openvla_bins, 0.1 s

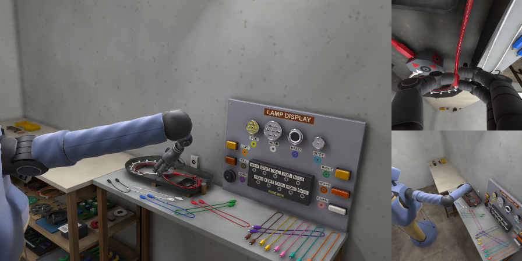R -194 229 1913, -53 70 48, -52 17 -84, 5, tips 0 -16 159, 15 11 161, -15 13 161. Base. Camera 832, 4 -96 -28

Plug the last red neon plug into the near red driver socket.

128 128 128 129 128 129 0 128 128 128 128 128 128 128 128 128 128 128 128
